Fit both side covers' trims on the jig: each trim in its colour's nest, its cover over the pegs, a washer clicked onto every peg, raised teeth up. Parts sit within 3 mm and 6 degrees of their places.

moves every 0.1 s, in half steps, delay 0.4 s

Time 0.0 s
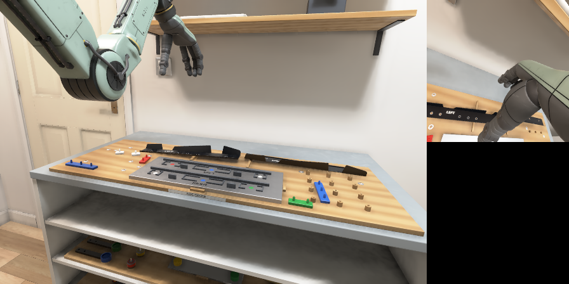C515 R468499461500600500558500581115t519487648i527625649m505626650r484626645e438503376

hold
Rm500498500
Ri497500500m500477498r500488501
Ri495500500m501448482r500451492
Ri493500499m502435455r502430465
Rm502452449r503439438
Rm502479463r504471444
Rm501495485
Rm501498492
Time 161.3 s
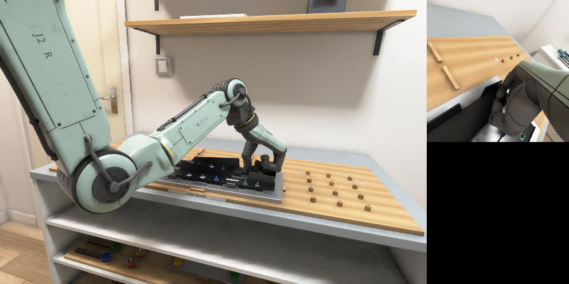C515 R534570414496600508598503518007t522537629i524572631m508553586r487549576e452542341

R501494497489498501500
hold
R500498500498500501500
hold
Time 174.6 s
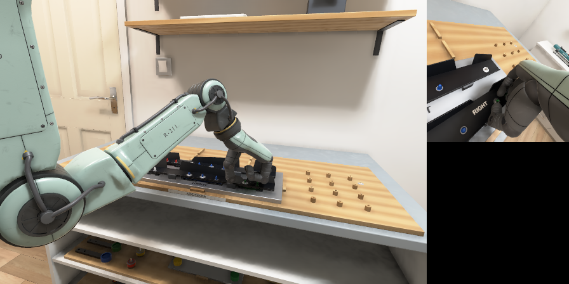C515 R521571396496600506598503518008t522537629i523575631m508552589r487549579e438545326

hold
hold
R497500499t500501500i501497500
R496498500t500504500i501494500
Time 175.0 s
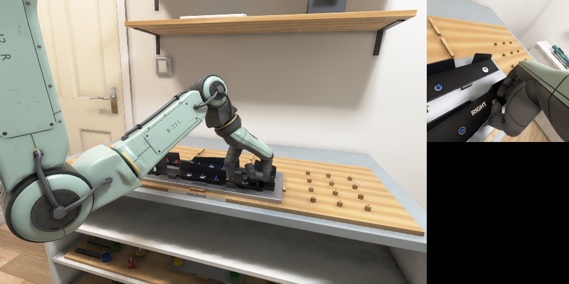C515 R521570396495600503598504518008t522537629i523575631m508552589r487549579e440545328

R497500499
Rt500504500i500495500
hold
R500502500t500503500
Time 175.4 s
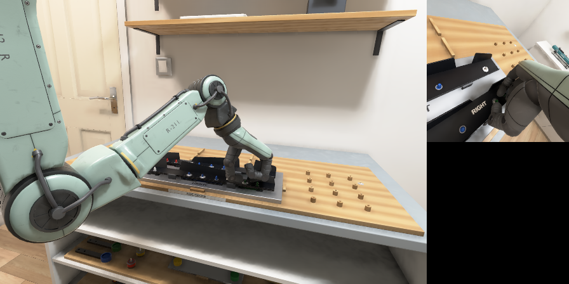C515 R521569396495600503598504518005t522538629i524573631m508552589r487549579e439545328

R500508500t500499499i500499499
R500516500t500502498i501497498m500500499r500500499
R500518500t500502500i500501500m500500501r500500501
R497524499t500502500i500499500m499500500r500500499
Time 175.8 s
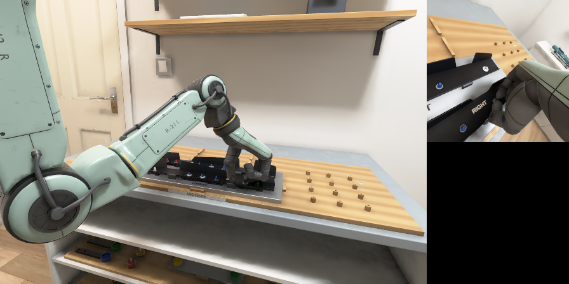C515 R521570396495600503598504518000t522542629i524568631m508552589r487549579e439545328

R497530499t500505499i500496499m500500497r500500497
R498534501t501507498i501493498
R497538499m500500496r500500496
R497538499m500500496r500500497
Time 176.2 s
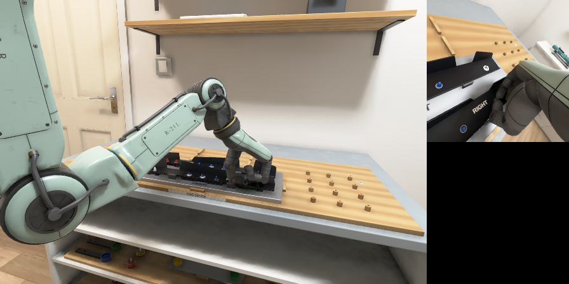C515 R521571396496600504598503518000t522543627i525568629m508552589r487549579e439545327

R497538499m500500496r500500497
Rm500500496r500500497
hold
Rm500500496r500501497
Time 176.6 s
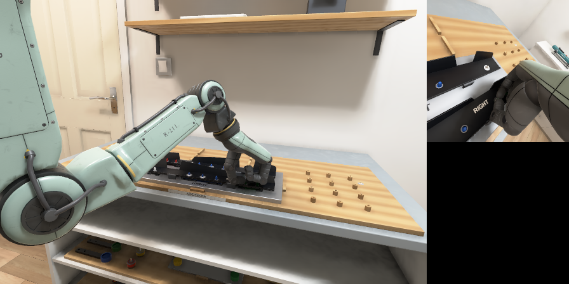C515 R521572396496600504598503518000t522545625i525565627m508553585r487549575e438545327

R496536497t501504501i500497501m500500498
R497526499t500501500i500499500m500500501r500500501
R497514499t500499500i500500501
R497502499i500501500
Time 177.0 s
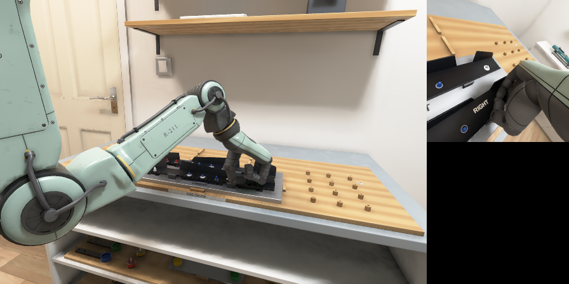C515 R521572396496600504598503518000t522544625i525565626m508553579r487549571e438545327

R496492497t500498501
R499480494i500502500
R501472490t500496500i499503500
R502482492t500497501i499506501m500500502r500500502
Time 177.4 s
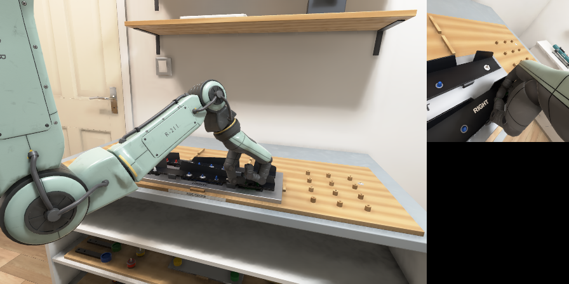C515 R521572396495600503598504518000t522544624i525566626m508553581r487549572e439545327

Rt500496502i498507503m500500503r500499504
Rt501497503i499506503m500501504r500499505
Rm500501504r500500505
R500498500t501500502i500500502m500500506
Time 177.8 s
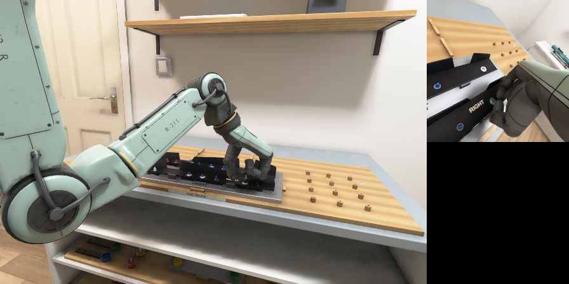C515 R521568395495600503598504518001t522541625i525569627m508553581r487549573e439545328

R504484500t500504501i500496501
R514474501500498500500r500500501
R542482507500496500500t500504500i501495500
R572494511502494499500t500503500i501495500
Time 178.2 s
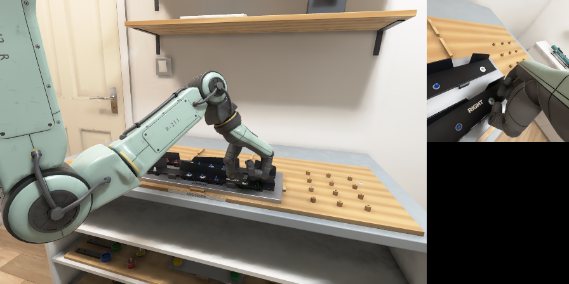C515 R521567395495600503598504518007t523538628i524575630m508553588r487548579e439545328

R591500512503492501500i501495500
R598500513502492499500t499503500i500495500
R601498513504492498500t500503500i500495500
R598500513504492498500t500504500i500496500
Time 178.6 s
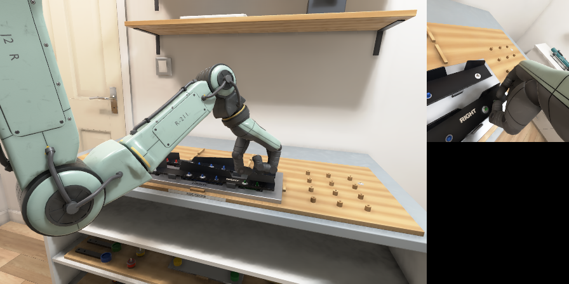C515 R532564396495600503597504522000t523543629i525568631m508553590r487548580e446544333

R598500513504492498500t500504500
R599500514504492498500t500504500
R601500513505492497500t500500499i500498499
R601500513504492495500t500500499m500500498r500500498
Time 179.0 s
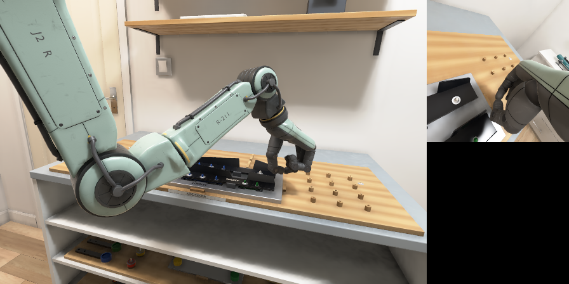C515 R554564399494600505596504528000t522546629i525563631m508553590r487548580e461540340

R601498513503492496500m500500497
R599498514504492498500r500500498
R598500513504492498500r500500498
R595502512504492498500m500500499
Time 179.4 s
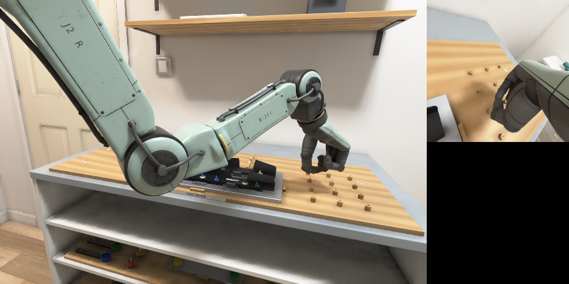C515 R576564402495600507594503535000t522547629i525563631m508553589r487548579e477533346

R582506512505494497500
R571514509503496496500
R555520509503496496500
R540522506
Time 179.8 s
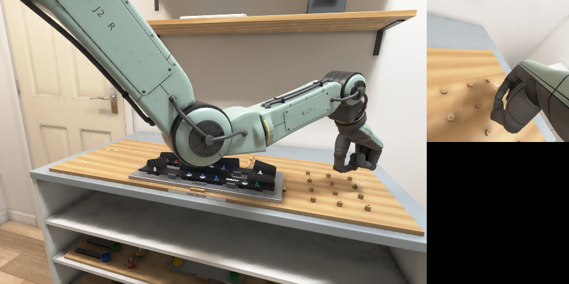C515 R598564405494599508591502540000t522547629i525563631m508553587r487548577e495521350

R522518502501498497500
R508508502
R499502503
hold
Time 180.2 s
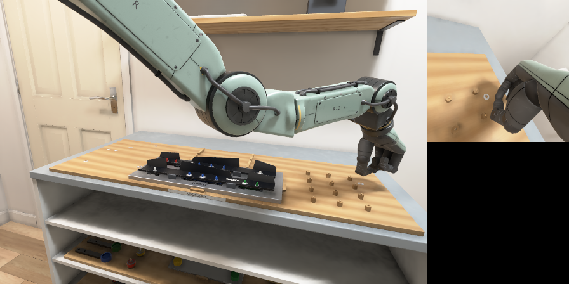C515 R608568406494599510590501543000t522547629i525563631m508553586r487548576e506510352

hold
hold
hold
Rt501498500i500503500r500500501
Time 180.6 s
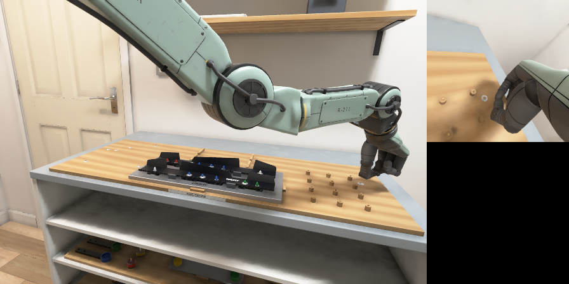C515 R609569407495599510590500543000t522547629i525563631m508553586r487548576e507509352

Rt500492501i499510500m500500502r500500502
Rt500489501i498514500r500500503
Rt500490501i498512500m500500502
Rt500494500m500500502
Rt500498499
hold
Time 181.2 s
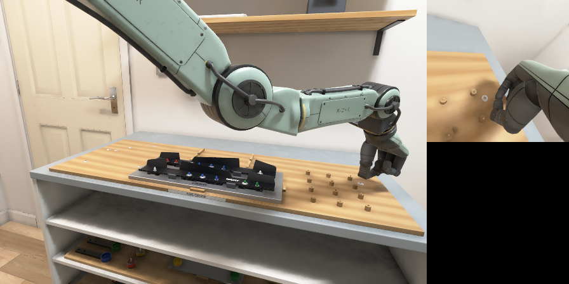C515 R609569407495599510590500543003t522540629i524571631m508553588r487548578e507509352

hold
hold
R499502503
R499510514
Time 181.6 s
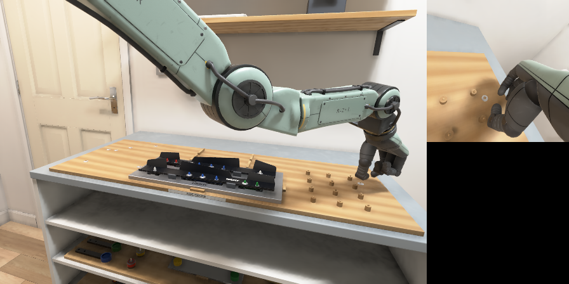C515 R609569407495599510590500543011t522535628i523578631m508553590r487548579e507509352

R498520526
R498526526
R498530522502502499500
R499526514
R498520505500500500500
R499516498
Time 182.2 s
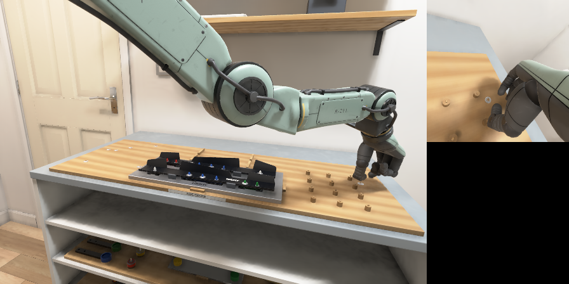C515 R609573411495599510590501543012t522535628i523578631m508553590r487548579e508507354

hold
R499514498
hold
Rt499501501i500498500
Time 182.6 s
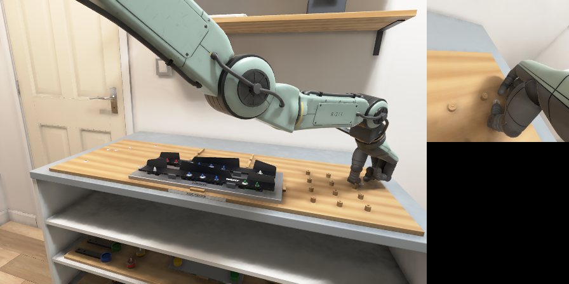C515 R609576413495599510590500543012t523535628i523578631m508553590r487548579e509505356

R498508496t499505501i500495500
R498504496i501495500
Rt499504500i501495500
Rt499503499i501495500
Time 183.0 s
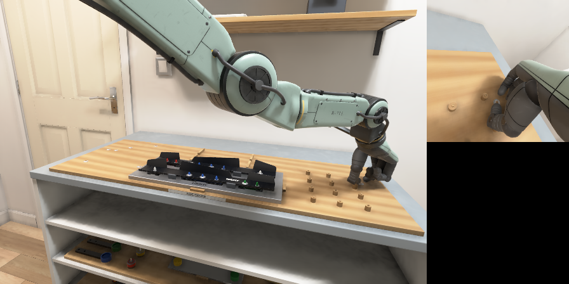C515 R609576413494599510590501543011t523535628i523578631m508553590r487548579e509504356

R501506497i501495500
Ri500495500
R501506497502500499500t499503500i500495500
Rt499504500i500495500
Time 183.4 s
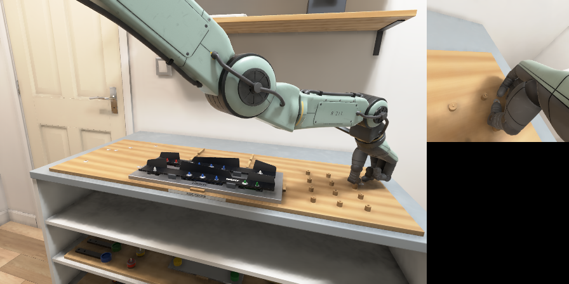C515 R608575413495599510590501543004t523539629i524571631m508553590r487548579e509505356

Rt499504500i501496500
Rt499504500
Rt499504500
R499500498t499504500
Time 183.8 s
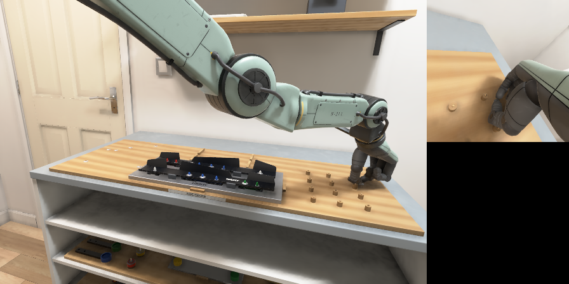C515 R609576413495599510591500542000t523541629i525566631m508553590r487548579e509505356

R499496498t499504500
R500490500t499500500
R501484502t500501499i500497499m500500498r500500499
R500480500m500500497r500500497
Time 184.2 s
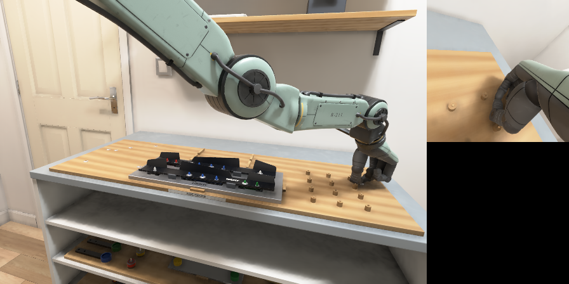C515 R609576413495599510591500542000t523546629i525563631m508553590r487548579e508506356

R497470499m500500496
R493462499r500501497
R474470494500502500500m500500498
R451482486500504500500
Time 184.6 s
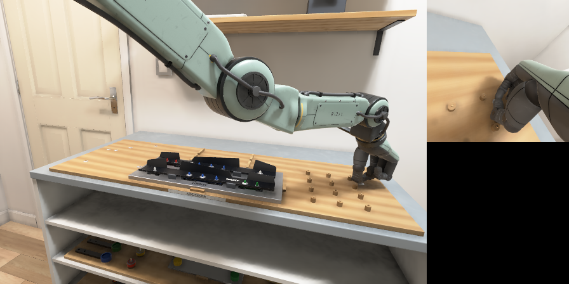C515 R608573413495599511591500543000t522547629i525562631m508553588r487548578e508507355

R440486482498504501500m500500499
R432490480498506501500
R421496477499508503500
R410500474499508503500
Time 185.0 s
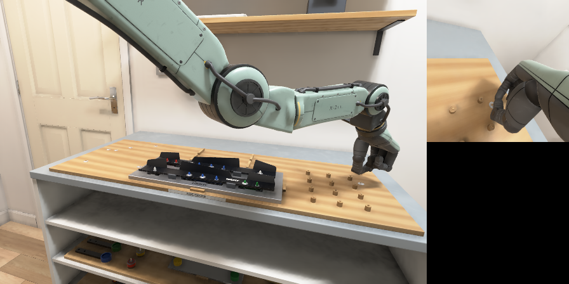C515 R605567412496599511591500541000t522547629i525562631m508553585r487549575e501514353

R403500473499508503500
R397500470497508504500r500500499
R395498471497510504500
R395498471497510504500
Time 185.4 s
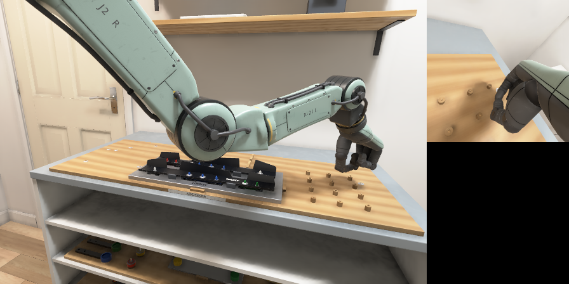C515 R589565407496599510593500537000t522547629i525562631m508553585r487549575e486527348

R394500469497508504500
R395500471497508504500
R395498471499510503500
R400498470498510501500
